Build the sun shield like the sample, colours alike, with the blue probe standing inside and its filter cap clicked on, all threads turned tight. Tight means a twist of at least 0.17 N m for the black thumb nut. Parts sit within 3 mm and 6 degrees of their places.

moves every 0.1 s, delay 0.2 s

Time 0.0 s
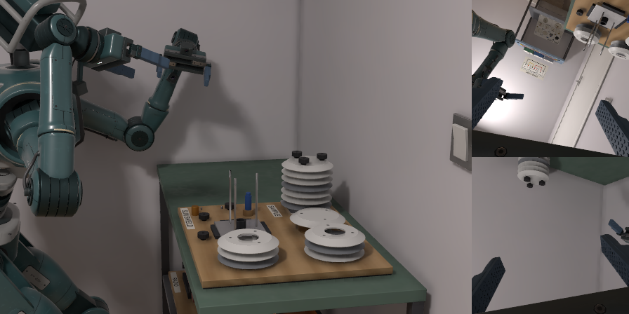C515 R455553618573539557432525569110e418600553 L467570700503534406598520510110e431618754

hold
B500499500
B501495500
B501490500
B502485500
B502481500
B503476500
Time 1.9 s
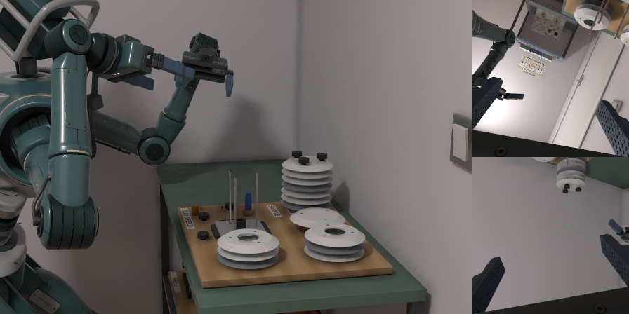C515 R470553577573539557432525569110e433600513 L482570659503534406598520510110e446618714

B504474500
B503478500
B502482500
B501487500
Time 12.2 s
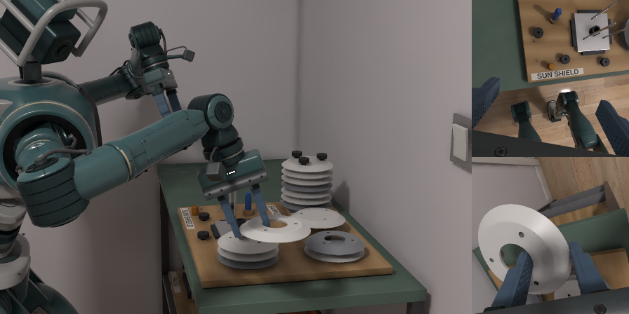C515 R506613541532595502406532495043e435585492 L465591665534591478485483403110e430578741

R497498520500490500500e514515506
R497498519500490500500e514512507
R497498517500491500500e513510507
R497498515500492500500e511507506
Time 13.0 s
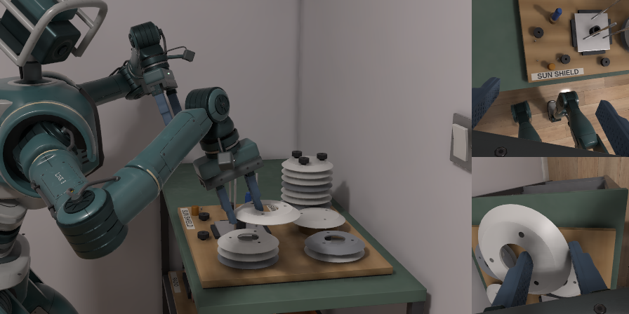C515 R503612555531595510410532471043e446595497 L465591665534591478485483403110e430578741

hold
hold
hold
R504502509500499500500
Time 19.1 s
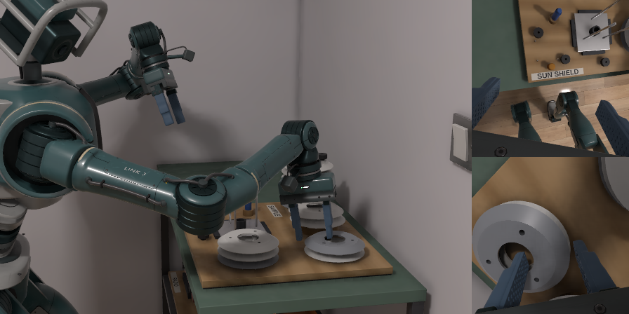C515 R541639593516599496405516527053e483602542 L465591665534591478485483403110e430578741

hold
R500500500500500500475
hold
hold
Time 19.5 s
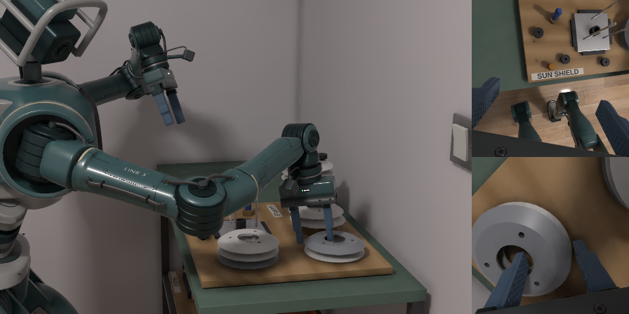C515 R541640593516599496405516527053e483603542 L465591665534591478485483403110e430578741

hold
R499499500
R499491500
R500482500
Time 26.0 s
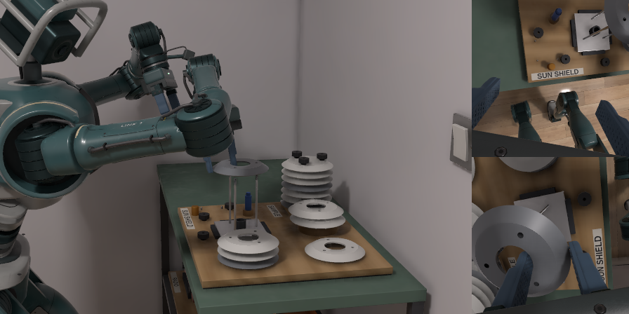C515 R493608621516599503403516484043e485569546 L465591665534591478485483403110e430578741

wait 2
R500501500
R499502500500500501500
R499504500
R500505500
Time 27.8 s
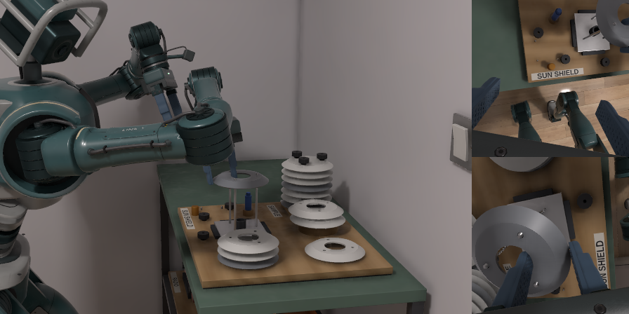C515 R493615621515599504402516485043e486573546 L465591665534591478485483403110e430578741

hold
R500505500
R500512500
R500524500
R500532500
R500535500
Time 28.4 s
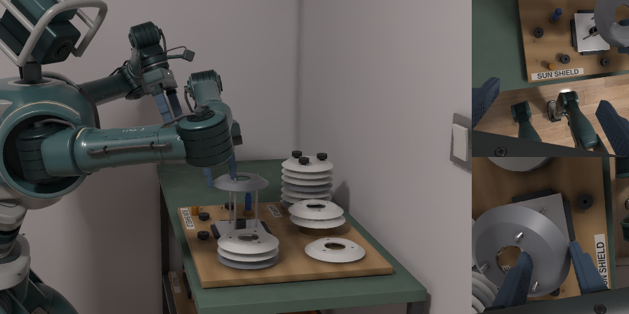C515 R493619621515599503402516485043e486575545 L465591665534591478485483403110e430578741

R500534500
R500530500
R499525500
R499516500
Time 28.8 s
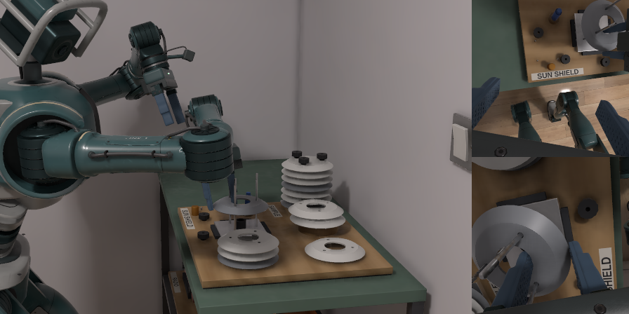C515 R493633621515599503402515485043e486582545 L465591665534591478485483403110e430578741

R500508500
hold
R500501500500500500510
hold
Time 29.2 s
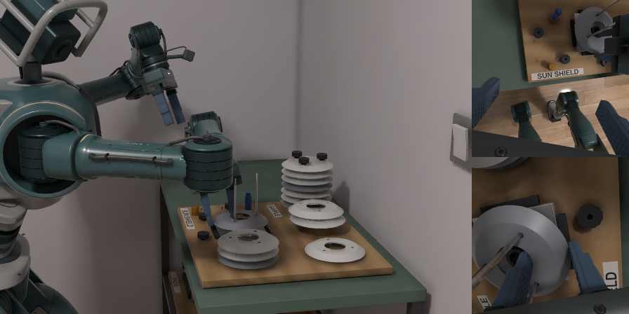C515 R493639621515599503402516485043e486585545 L465591665534591478485483403110e430578741

hold
hold
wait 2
R500495500
R500489500
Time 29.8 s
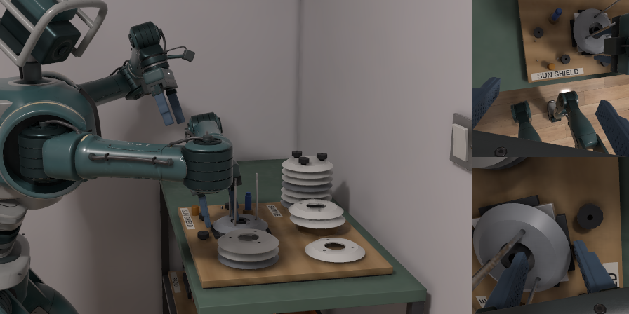C515 R493639621515599503402516485053e486585545 L465591665534591478485483403110e430578741

R499477499
R499466499e499480500
R500454499500501500500
R500448499
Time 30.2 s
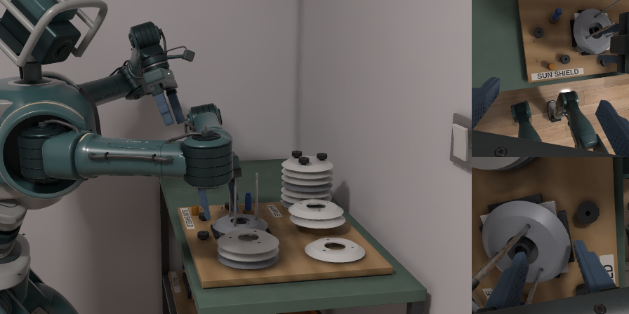C515 R493631621515599503402516485053e486580545 L465591665534591478485483403110e430578741

R500450496500498500500
R502456490500494500500
R505475477501487499500
R508496465502480499500
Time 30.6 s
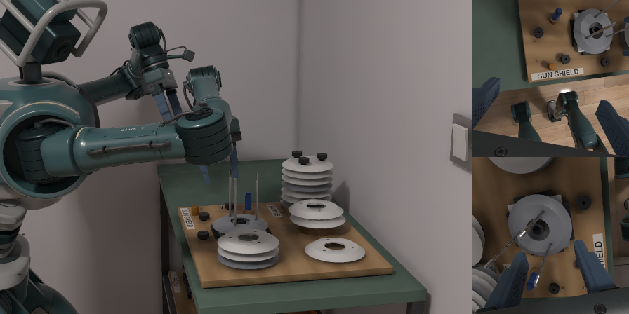C515 R493610619515599505403516482053e485571544 L465591665534591478485482403110e430578741

R509512457503475498500
R510517454503473498500
R509520453503472497500
R509520453503472496500
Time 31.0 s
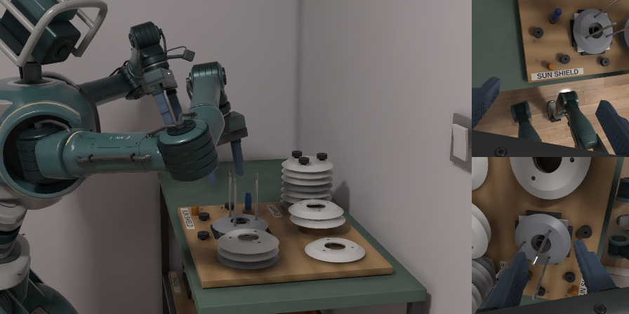C515 R495611604516598513412520456053e479574529 L465591665534591478485482403110e430578741

R510522451503471495500e454513451
R510523451503470495500
R508525459502475495500
R505525471502482496500
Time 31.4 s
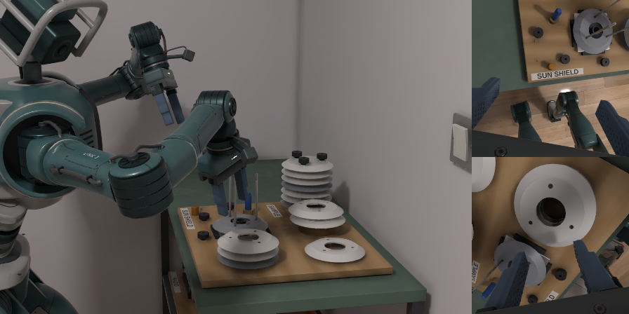C515 R499621581514596526443529423053e457583503 L465591665534591478485482403110e430578741

R503521485501490498500
R501515494500496499500
R500508499
hold
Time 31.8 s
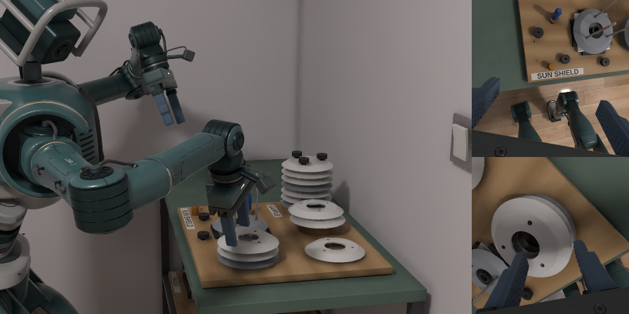C515 R501630573513594530458533415053e448586498 L465591665534591478485482403110e430578741

hold
R501503501
R502506501
R502511502500501501500
R502513503
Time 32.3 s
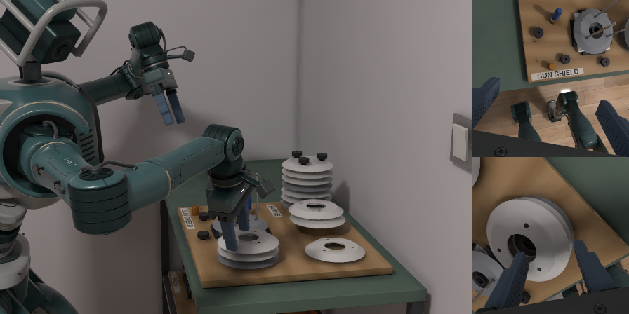C515 R501631573514594530458533415053e448586498 L465591665534591478485483403110e430578741

R502511503
R501507502
hold
R500501501
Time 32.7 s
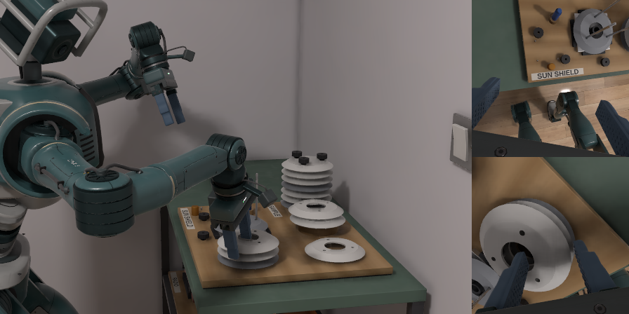C515 R502635574513595530457532415053e450587499 L465591665534591478485483403110e430578741

hold
R500500500500500500475
hold
hold
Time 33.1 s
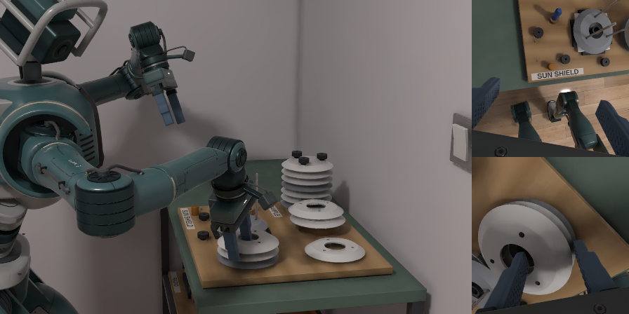C515 R502636574513595530457532416049e450587499 L465591665534591478485483403110e430578741

hold
R500495500
R500486500
R500479500
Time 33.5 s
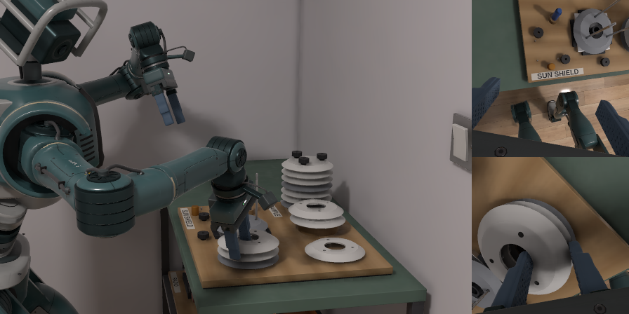C515 R502636574513595530457532415043e450587499 L465591665534591478485483403110e430578741

R500479500
R500484500
hold
hold
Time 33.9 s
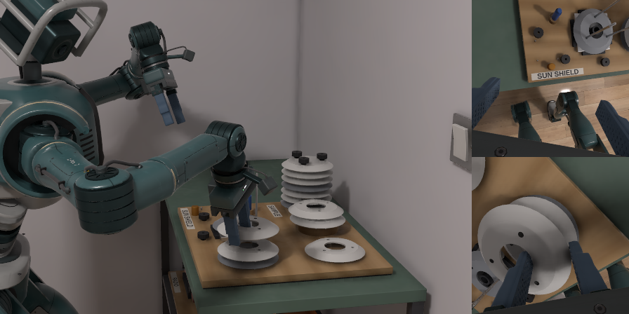C515 R502628574513595530457532416043e450586499 L465591665534591478485483403110e430578741

R500500500
hold
R500496500
R500488500
R500477501500501499500
R500465503500502500500
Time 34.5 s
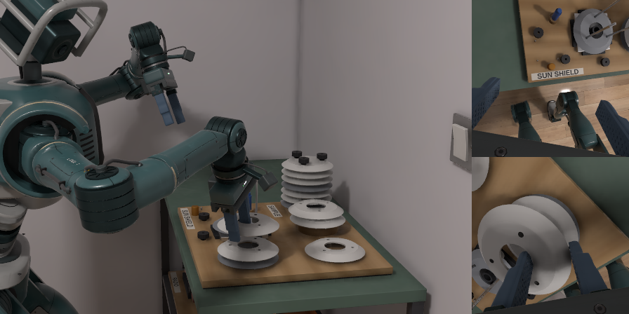C515 R501626574513595530457532416043e451585499 L465591665534591478485483403110e430578741

R498461512499507500500
R495467526499515501500e525486519
R492477538498522501500
R491486545499527501500
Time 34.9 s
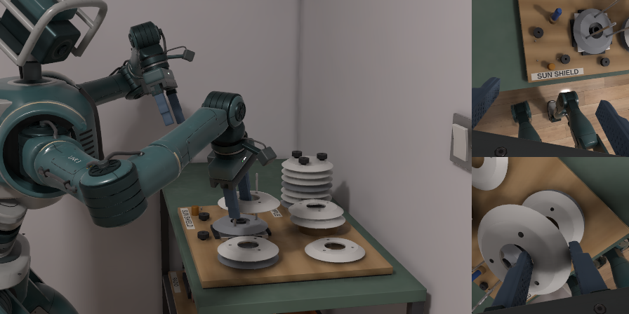C515 R501612578515595528451532419043e457581503 L465591665534591478485483403110e430578741

R490492549500529500500
R490493549500529499500
R489493550500530499500
R489493551501531499500e529478559
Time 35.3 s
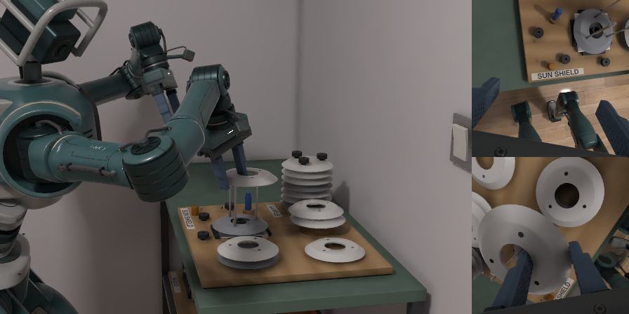C515 R498606597523596518424529442043e473575520 L465591665534591478485483403110e430578741

R491498546502528498500e521481554
R493505535502521498500
R496510520502513499500
R498512509
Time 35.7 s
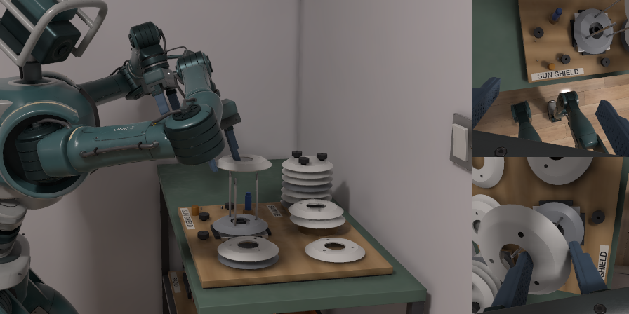C515 R494605617530595507407531477043e484568542 L465591666534591478485483403110e430578741

R499509503
R499505500500500500500
hold
hold
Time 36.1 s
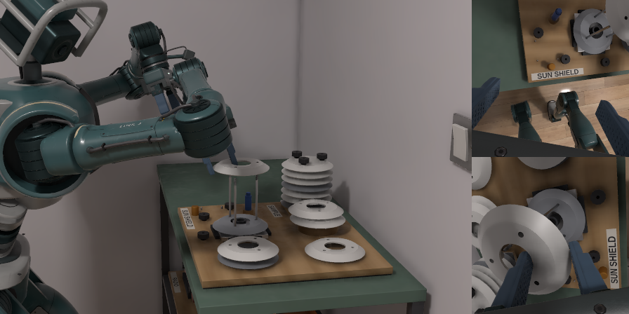C515 R493609621531595506406531485043e485569545 L465591665534591478485483403110e430578741

hold
R500501500
R500502500
R500504500
R500505500
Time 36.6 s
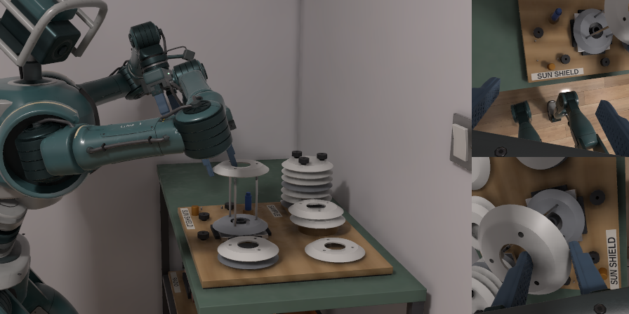C515 R493610621531595506406531485043e485569545 L465591665534591478485483403110e430578741

R500506500
R500505500
R500505500
R500505500
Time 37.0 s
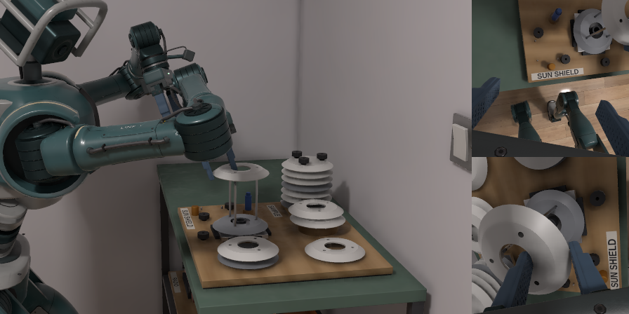C515 R493612621531595506406531485043e485570545 L465591665534591478485483403110e430578741

R500506500
R500506500
R500505500
R500504500
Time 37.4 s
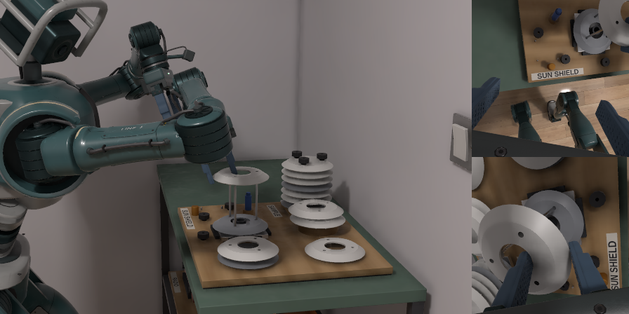C515 R493614621531595506406531485043e485571545 L465591665534591478485483403110e430578741

R500503500
R500502500
hold
hold
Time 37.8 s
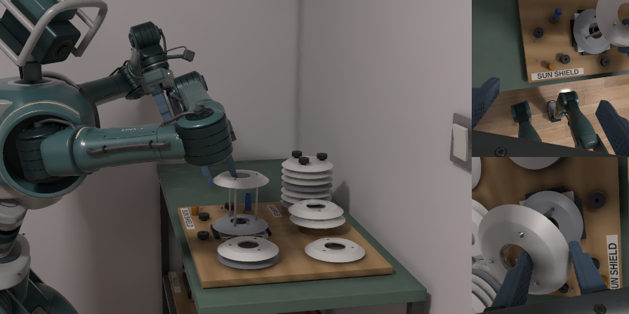C515 R493616621531595506406531485043e485572545 L465591665534591478485483403110e430578741

hold
R500507500
R500515500
R500528500501500500500
R500537500
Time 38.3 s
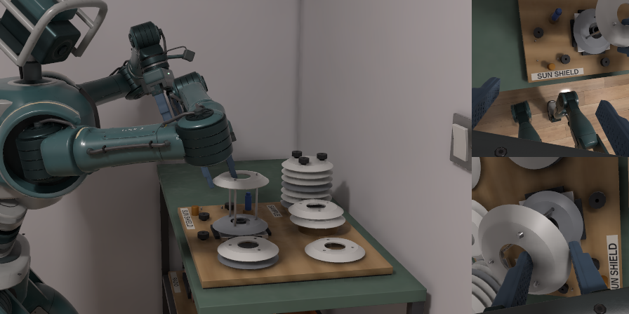C515 R493618621531595505406531485043e485574545 L465591665534591478485483403110e430578741

R500540500
R500536501
R499524501
R499512500
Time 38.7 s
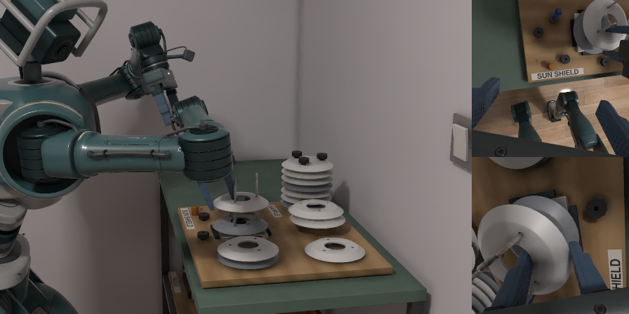C515 R494633621531595506406531486043e486582544 L465591665534591478485483403110e430578741

R500504500
R500501500500500500510
hold
R500499500
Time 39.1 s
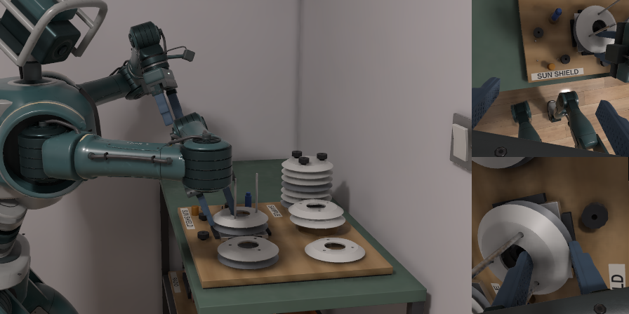C515 R493638621531595506406531486043e486584544 L465591665534591478485483403110e430578741

hold
hold
R500500500
hold
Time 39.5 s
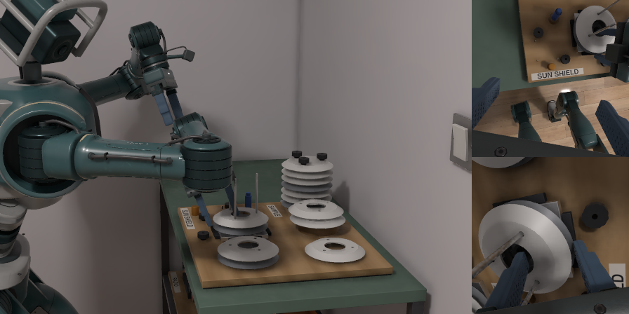C515 R493638621531595506406531486053e486584544 L465591665534591478485483403110e430578741

hold
R499495500
R498487499
R498472499
R498458499e498474501
R499444499
R500440498
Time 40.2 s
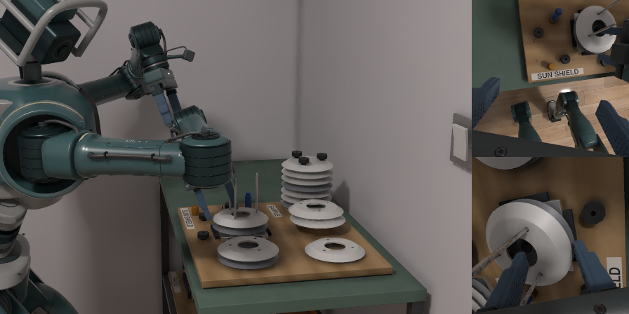C515 R493629621531595506406531486053e486578544 L465591665534591478485483403110e430578741

R502452490499495501500
R504473480499489501500
R508498467499482502500
R510518457499475502500
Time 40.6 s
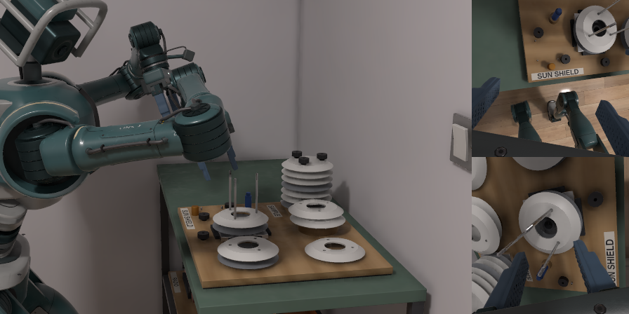C515 R493609619530595507406531483053e484570543 L465591666534591478485482403110e430578741

R510529450499471501500
R510531448500470501500
R510532447500469500500
R511533446500468499500
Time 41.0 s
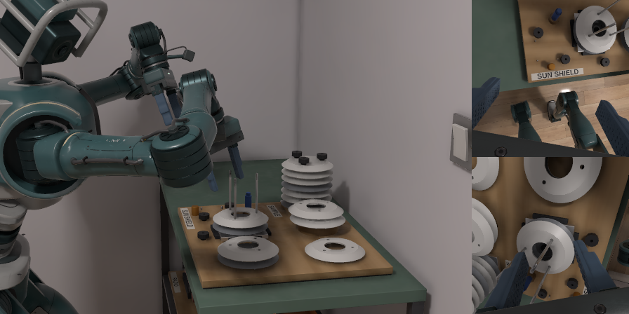C515 R496615599524596517419529449053e470580515 L465591665534591478485482403110e430578741

R510532451501471499500
R508530459501476499500
R505523474501484499500
R503516486500491499500
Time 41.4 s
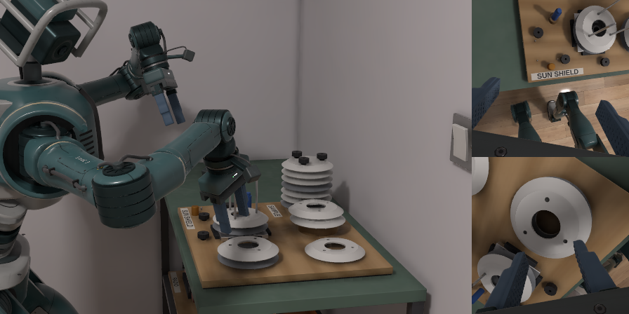C515 R500627580516595527444531423053e454585501 L465591665534591478485482403110e430578741

R501507495
hold
hold
hold
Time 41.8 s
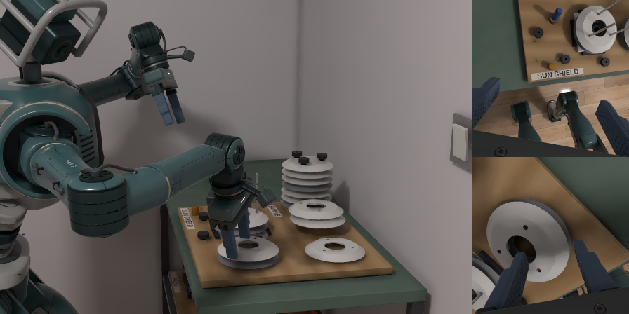C515 R501634572513594530457533416053e448587497 L465591665534591478485482403110e430578741

hold
R500500501
hold
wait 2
R501502501
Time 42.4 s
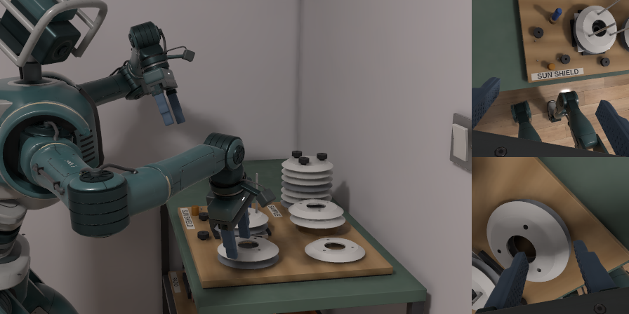C515 R501634572513594530457533416053e448587498 L465591665534591478485483403110e430578741

R501506502
R501511504
R502514504
R502512503
R501508502
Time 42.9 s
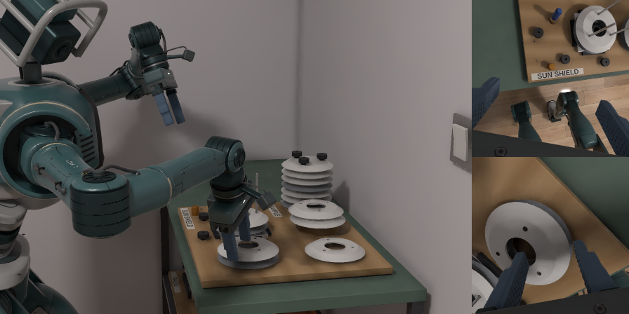C515 R501637574513595530457533416053e449588498 L465591665534591478485483403110e430578741

hold
R500501501
hold
R500500500501500500475
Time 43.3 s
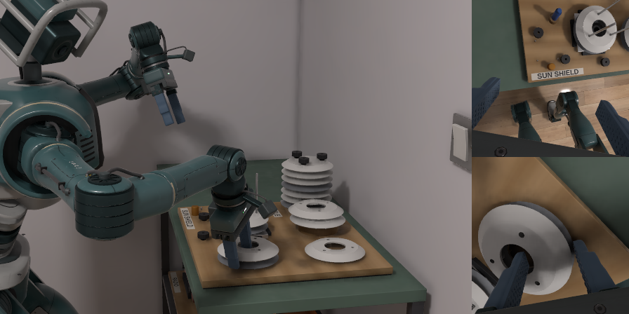C515 R502640574513595530457533416053e450588499 L465591665534591478485483403110e430578741

hold
R500500500500500500500
hold
R500495500
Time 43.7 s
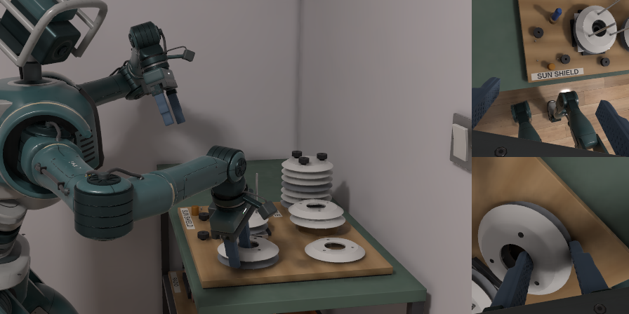C515 R502640574513594530457533416043e450588499 L465591665534591478485483403110e430578741

R500486500e501494500
R500479499
R500479499
R500485500
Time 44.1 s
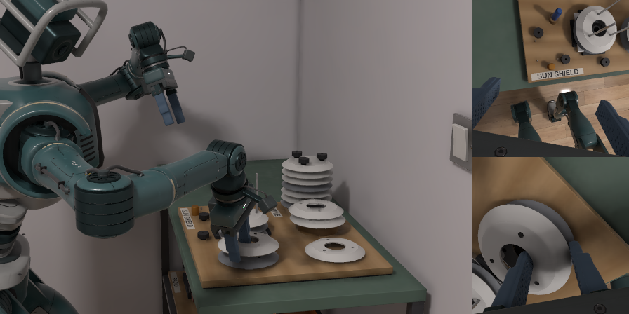C515 R502635574514594530457533416043e450586499 L465591665534591478485483403110e430578741

R500492500
R500498500
hold
hold
